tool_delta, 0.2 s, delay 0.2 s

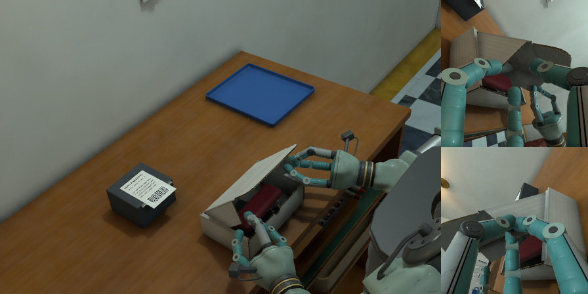R 94 853 933, -96 -5 26, -8 99 -10, 1, tips 0 -6 145, 2 4 144, -14 4 149. L -10 842 735, -35 -1 93, -3 -100 -2, 39, tips 0 29 147, 23 -13 146, -23 -14 146. Base. Camera 963, -6 65 76, 100 9 0

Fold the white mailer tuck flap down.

R499503500499499500508t500514491i486488488m527489482 L493549486520470531499t500498500i500500500m500501500 B500500500
